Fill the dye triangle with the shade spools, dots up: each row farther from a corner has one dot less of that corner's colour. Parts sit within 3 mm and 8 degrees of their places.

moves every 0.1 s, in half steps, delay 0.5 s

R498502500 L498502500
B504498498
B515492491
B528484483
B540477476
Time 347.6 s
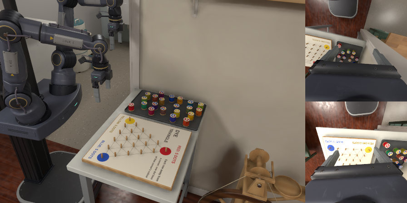C534 R449641479500600500520500598110e376561460 L453614568500600500520500598110e382562601

B548473472
B550473470
B546475472
B539478476
B526485484
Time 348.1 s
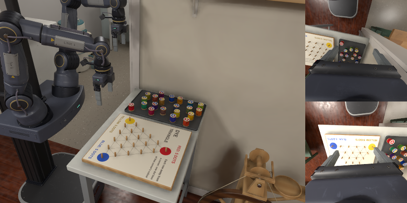C534 R454641471500600500523500597110e379561455 L460614559500600500523500597110e389562596

B513493492
hold
hold
hold
hold
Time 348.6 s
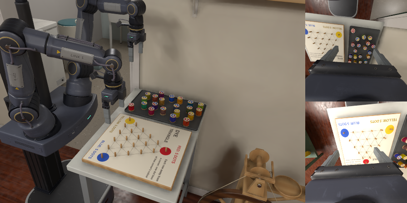C534 R469641441500600500533500594110e394561432 L484615527499600500533500594110e419562571

hold
hold
R488496499 L500514502500502500460
R474486496 L503530503500502500460
R451472491 L507556504500506500460
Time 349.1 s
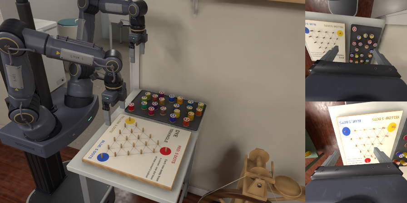C534 R469641440500600500533500594110e394561431 L485615527500600500533500594110e420562570

R431462486 L511580505500510500500
R414452482 L513600507500512500460
R406446482 L515608508500516498460
R402442481 L517612508500518498473
R400442481 L516614510500518500500
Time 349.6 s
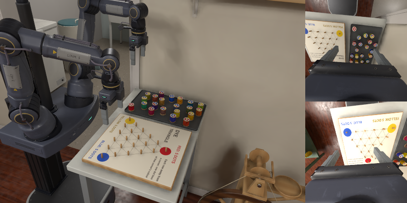C534 R464638439500600500533500594110e388560430 L486621527499600500536500593102e420562570

R402444479 L517610508498518500500
R402444479 L515610508499516498500
R406446482 L511600507500514498500
R411450483 L509588504500512498500
R422456484 L507576504500508500500
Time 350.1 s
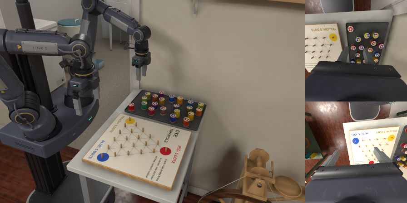C534 R440623434501600500533500594110e362562422 L490649529499600500548500587046e428562567

R437464487 L503562503500504500500
R455474491 L501546502
R468482495 L500532500
R480490497 L500520500
L500510500
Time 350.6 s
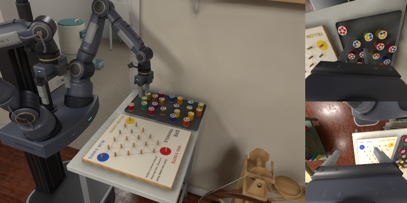C534 R416609429501600500533500594110e341571416 L493674531500600500559500581046e442566562

R498500501
hold
R498502500
hold
hold
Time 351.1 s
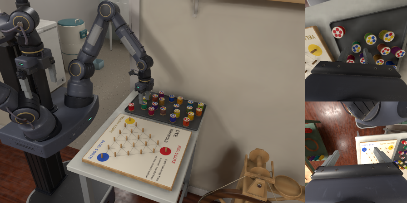C534 R409604427500600500533500594110e337574415 L494682531500600500559500581046e446568560

hold
L500502502
R498504501 L498504501
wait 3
L500514500
L500528502
L500538502
L498538500500500500481
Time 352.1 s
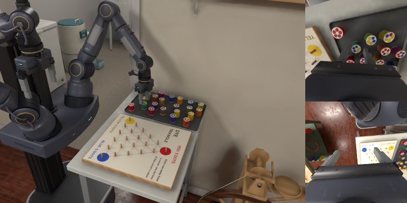C534 R408605427500600500533500594110e336574415 L494682531500600500559500581046e447568560

L498528500
L500516500
hold
L500504500
hold
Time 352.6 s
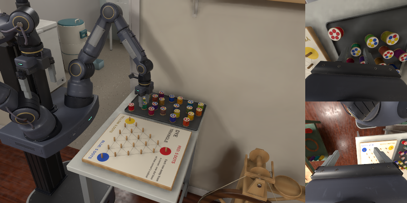C534 R408605427500600500533500594110e336574415 L493689531500600500559500581046e451570558

L500504500500500500492
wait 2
L500492500
L500474500
L499446498
L496426493
L488426474
L478436452
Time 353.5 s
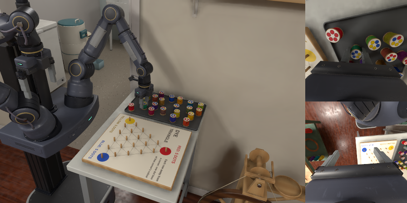C534 R408605427500600500533500594110e336574415 L493690531500600500559500581032e452571558

L468460425500500500500
L460482406
L455498395
L455502395
L453502392
